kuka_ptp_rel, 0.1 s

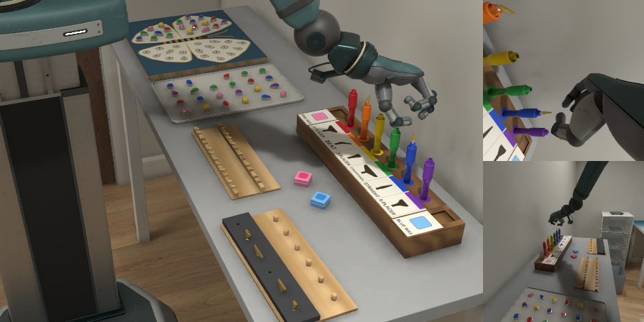R joints -62 60 87 -25 -44, 413 628 169, 58 20 -79, -10 98 18, 6, tips 18 32 107, 18 62 108, 6 44 74. Torso joints 776. Base. Camera 1246 5 747, -79 28 -55, 34 94 -1

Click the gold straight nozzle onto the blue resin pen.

PTP_REL {A1 0.19, A2 -0.02, A3 -1.81, A4 4.47, A5 4.00}
